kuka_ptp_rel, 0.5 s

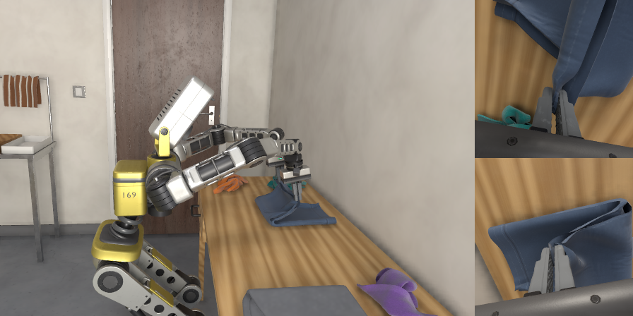R joints 118 2 -121 58 -60 76 -41, 570 -26 880, 19 -3 -98, -98 2 -19, 5. L joints 108 33 -99 71 97 -87 -53, 576 211 881, 19 0 -98, -98 1 -19, 7. Torso joints 224. Base. Camera 50 -1293 1363, 20 95 -24, 98 -19 5

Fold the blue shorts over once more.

R: PTP_REL {A1 -4.58, A2 -2.98, A3 -2.31, A4 -5.92, A5 -4.27, A6 -4.25, A7 -1.82}
R: GRIP(0.0)
L: PTP_REL {A1 -4.27, A2 -3.27, A3 -0.12, A4 -6.68, A5 -3.25, A6 5.27, A7 -3.08}
L: GRIP(5.0)
